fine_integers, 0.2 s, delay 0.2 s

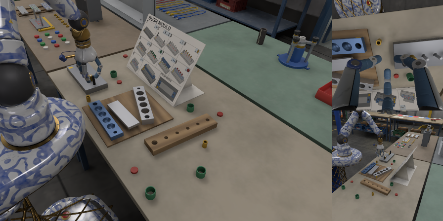R 401 221 103, 1 0 -100, 73 69 1, 34, tips 0 -25 146, 21 12 146, -22 12 146. Base. Camera -67 -643 707, 57 50 -64, 68 -73 3
40079,22076,10348,12423,28766,113,3362,0,-2457,14629,2145,1227,14640,-2191,1234,14624,0,0,0

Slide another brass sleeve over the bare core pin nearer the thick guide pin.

40137,22143,10301,12425,28770,97,3335,0,-2474,14606,2162,1224,14635,-2200,1242,14619,-3799,-2130,4
